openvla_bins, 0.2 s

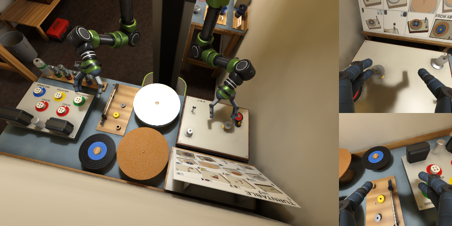R -381 -98 745, -27 91 31, -94 -32 12, 90, tips 0 -54 145, 12 53 146, -12 53 146. L 268 13 801, -3 94 33, -100 -4 3, 89, tips 0 54 145, 12 -53 147, -12 -52 146. Base. Camera 889, 9 -40 -91

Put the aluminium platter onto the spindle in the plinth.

163 124 139 129 129 111 182 128 128 128 128 128 128 128 128 128 93 113 128 131 123 146 182 128 128 128 128 128 128 128 128 128 128 128 128
